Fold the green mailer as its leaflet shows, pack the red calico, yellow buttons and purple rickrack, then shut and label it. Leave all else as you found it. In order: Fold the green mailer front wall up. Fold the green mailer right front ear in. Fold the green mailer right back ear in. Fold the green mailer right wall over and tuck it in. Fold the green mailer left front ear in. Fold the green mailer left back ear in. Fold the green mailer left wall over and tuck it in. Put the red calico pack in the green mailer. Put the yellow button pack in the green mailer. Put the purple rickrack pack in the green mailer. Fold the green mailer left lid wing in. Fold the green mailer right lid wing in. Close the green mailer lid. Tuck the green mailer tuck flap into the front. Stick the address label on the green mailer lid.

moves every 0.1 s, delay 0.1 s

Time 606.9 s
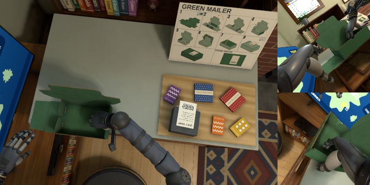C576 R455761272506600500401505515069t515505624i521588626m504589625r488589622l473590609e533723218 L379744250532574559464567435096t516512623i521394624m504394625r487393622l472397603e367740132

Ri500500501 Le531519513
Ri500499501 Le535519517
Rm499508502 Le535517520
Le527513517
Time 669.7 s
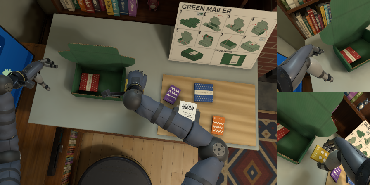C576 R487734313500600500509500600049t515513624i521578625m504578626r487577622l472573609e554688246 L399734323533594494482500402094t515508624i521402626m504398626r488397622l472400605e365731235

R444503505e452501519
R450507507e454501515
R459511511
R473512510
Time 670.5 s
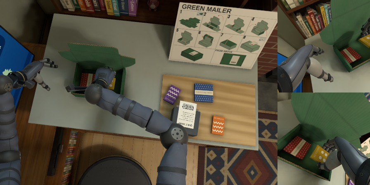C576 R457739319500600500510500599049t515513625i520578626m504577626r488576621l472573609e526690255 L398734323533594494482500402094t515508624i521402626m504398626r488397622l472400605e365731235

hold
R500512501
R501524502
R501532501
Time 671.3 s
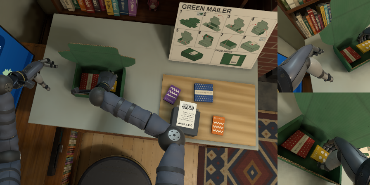C576 R457754319500600500510500599049t515513625i520578626m504577626r488576621l472573609e524698254 L398734323533594494482500402094t515508624i521402626m504398626r488397622l472400605e365731235

R500515499
R500507500
Rt500519497r500499500
R500500500
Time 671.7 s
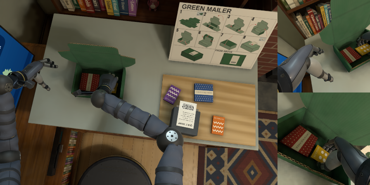C576 R457761319500600500510500599049t515513625i520578626m504577626r488576621l472573609e523701253 L398734323533594494482500402094t515508624i521402626m504398626r488397622l472400605e365731235

hold
Rt500514498i500492499m501495499
Rt500505500i500497500m500498500r500499500
Rt500499500i500501500m500501500r500501500l500501500
Rt500498500i500502500m500502500r500502500l500503500
Rt500497500i500504500m500504500r500504500l500504500
Rt500496500i500504500m500504500r500505500l500505500
Rt500493500i500508500m500508500r500509500l500513500
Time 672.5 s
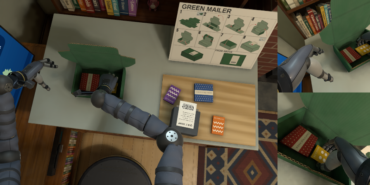C576 R457761319500600500510500599055t515510625i521580626m504580626r488579621l473575609e523701253 L398734323533594494482500402094t515508624i521402626m504398626r488397622l472400605e365731235

Rt500496500r500508500
hold
Rl501501500
Rl500501500
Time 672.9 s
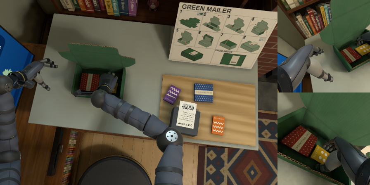C576 R457761319500600500510500599067t515505625i521588626m504587626r488588621l472588609e523701253 L398734323533594494482500402094t515508624i521402626m504398626r488397622l472400605e365731235

hold
R500498500l500502500
R500489500
R500478500
R500469499
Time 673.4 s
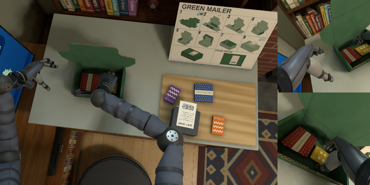C576 R457759319500600500510500599068t515505625i521588626m504588626r488588621l473590609e524700253 L398734323533594494482500402094t515508624i521402626m504398626r488397622l472400605e365731235

R500465500e504481505
R500467500
R500472500
R500484500
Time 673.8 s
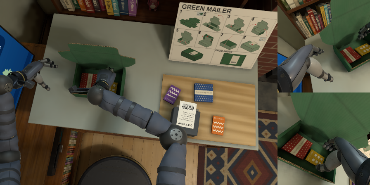C576 R457744319500600500510500599068t515505625i521588626m504588626r488588621l473589609e525693255 L398734323533594494482500402094t515508624i521402626m504398626r488397622l472400605e365731235

R500494500
hold
hold
R508488496t500491500i500509500m500510500r500510500l500508497
R517478492t500483499i500517499m500518500r500518500l499513494
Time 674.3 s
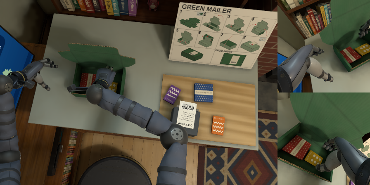C576 R457741319500600500510500599068t515505625i521588626m504588626r488588621l473589609e526692255 L398734323533594494482500402094t515508624i521402626m504398626r488397622l472400605e365731235

R532478491t500484498i500516498m500517499
R544486492r500510500e541492490
R551493494l499506497e545494486
R552498494l499506497e545497482
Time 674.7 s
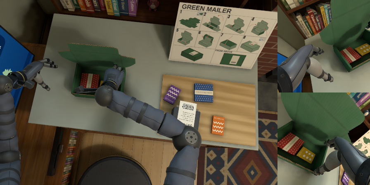C576 R469734316500600500510500599096t515489623i521603625m504605625r488606622l473598606e538688253 L398734323534594494482500402094t515508624i521402626m504398626r488397622l472400605e365731235

R552501494500501500500e543499479
R552501494500502500500
R552501494499505500500l500501499
R553501495499509500500
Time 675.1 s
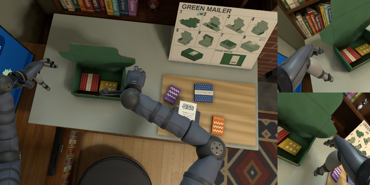C576 R488733314500600501511499599096t515488623i521602626m504606625r488607622l472604603e557688244 L399734323534594494482500402094t515508624i521402626m504398626r488397622l472400605e365731235

R552502496500512500500
R551503496500515499500e523497481
R551503496500517499500e520496482
R550503497500517500500e518498482
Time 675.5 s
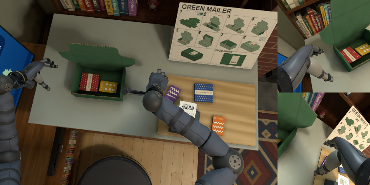C576 R511734312500600500525500597096t515488623i521602626m504606625r488607622l473601604e569687235 L399734323534594494482500402094t515508624i521402626m504398626r488397622l472400605e365731235

R545503497500514500500e515499484
R536502497500512500500e511498488
R521501498
hold
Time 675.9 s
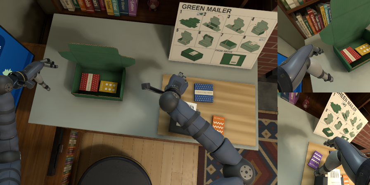C576 R532735310500600501548500588096t515488623i521602626m504606625r488607622l473601604e576687228 L399734323533594494482500402094t515508624i521402626m504398626r488397622l472400605e365731235

hold
hold
hold
hold
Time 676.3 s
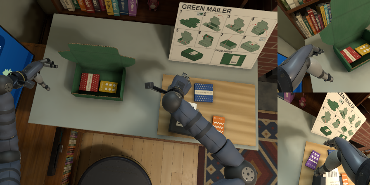C576 R534735310500600501549500587096t515488623i521602626m504606625r488607622l473601604e576686227 L399734323533594494482500402094t515508624i521402626m504398626r488397622l472400605e365731235

hold
R500500500500501500500
hold
hold
hold
hold
hold
hold
hold
hold
hold
hold
hold
hold
R500499500
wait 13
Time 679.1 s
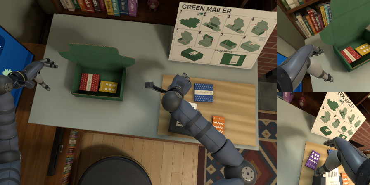C576 R534735310500600501550500587096t515488623i521602625m504606625r488607622l472603603e576686227 L399734323533594494482500402094t515508624i521402626m504398626r488397622l472400605e365731235

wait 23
R500512500
R500524501
R501533501
R501535501
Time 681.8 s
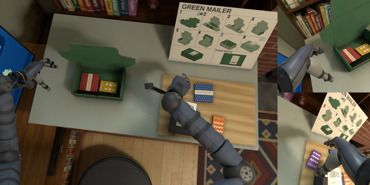C576 R534740310500600500550500587096t515488623i521602625m504606625r488607622l472603603e576689227 L398734323533594494482500402094t515508624i521402626m504398626r488397622l472400605e365731235

R501536500
R500532500
R500525500500500500500e497509500
R500518499e498504501
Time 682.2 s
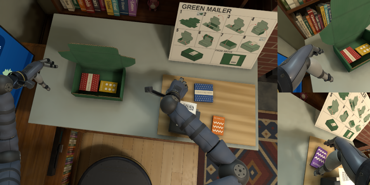C576 R535755310500600500550500587096t515488623i521602625m504606625r488607622l472603603e574695226 L399734323533594494482500402094t515508624i521402626m504398626r488397622l472400605e365731235

R500510500
hold
hold
hold
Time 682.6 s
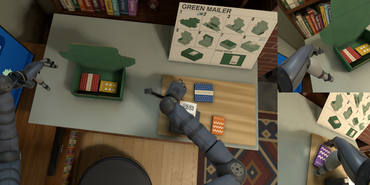C576 R535760310500600500550500587096t515488623i521603625m504606625r488607622l472603603e573697227 L399734323533594494482500402094t515508624i521402626m504398626r488397622l472400605e365731235

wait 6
Rt500510501i500497500m500495500r500495500l500496502
Rt500518501i500489500m500487500r500488500l500490505
Rt500517501m500487500l500490505
Rt500507501m500487501r500489500l500495502
Rt500505501i500503500m500501500r500497500l500501500
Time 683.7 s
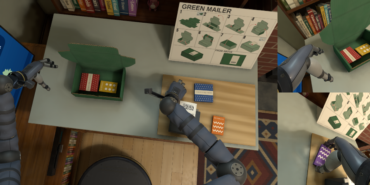C576 R535760310500600500550500587081t515500624i521596626m504596625r488597622l472594607e573696227 L399734323533594494482500402094t515508624i521402626m504398626r488397622l472400605e365731235

Rt500513501i500499502m500500501r499500500
Rt500522500i500496502m501500500r499500500
Rt499521500i500493502m501495500r500498500
Rt499518500i500492502m501493500
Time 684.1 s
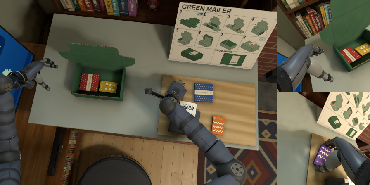C576 R535760310500600500550500587081t516502624i521598626m504598626r487597622l473594607e573696227 L399734323533594494482500402094t515508624i521402626m504398626r488397622l472400605e365731235

Ri500491501m500492500l500501500
Rr501496501
hold
hold
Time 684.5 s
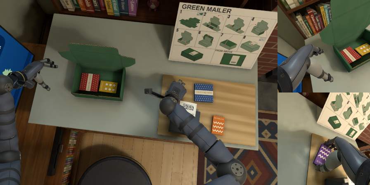C576 R535760310500600500550500587079t515503625i521597626m504597625r488597621l473594607e573696227 L399734323533594494482500402094t515508624i521402626m504398626r488397622l472400605e365731235

hold
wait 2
R500497500
R500484500
R499468501
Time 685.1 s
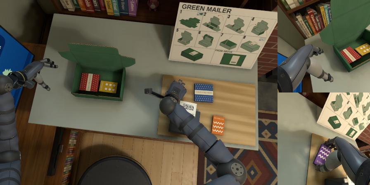C576 R534760310500600500550500587079t515503625i521597626m504597625r488597622l473594607e573696227 L399734323533594494482500402094t515508624i521402626m504398626r488397622l472400605e365731235

R495455501500498500500
R490450501500496500500
R476456502500492500500e496482510
R461468502500488500500e489486516
